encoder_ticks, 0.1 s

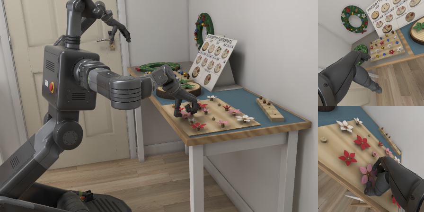R joints 98 97 -89 136 58 -64 56, 401 -375 17, 0 0 -100, 99 -15 0, 24, tips 16 20 106, 16 74 108, 6 44 72, -10 40 64, -21 39 58. L joints 117 73 -62 102 85 -98 28, 477 394 265, 0 0 -100, -100 0 0, 96, tips 15 12 123, 21 -106 124, 4 -106 125, -13 -107 122, -28 -104 102. Torso joints 158. Base. Camera -377 -1479 501, 48 82 -30, 85 -52 -5
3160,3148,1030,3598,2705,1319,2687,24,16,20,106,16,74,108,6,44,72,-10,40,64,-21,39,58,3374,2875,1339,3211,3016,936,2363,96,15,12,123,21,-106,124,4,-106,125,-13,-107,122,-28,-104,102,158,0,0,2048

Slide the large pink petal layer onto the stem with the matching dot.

3160,3147,1030,3597,2705,1319,2687,9,16,23,105,16,71,106,6,44,69,-10,40,61,-20,39,56,3374,2875,1339,3211,3016,936,2363,96,15,12,123,21,-106,124,4,-106,125,-13,-107,122,-28,-104,102,158,0,0,2048
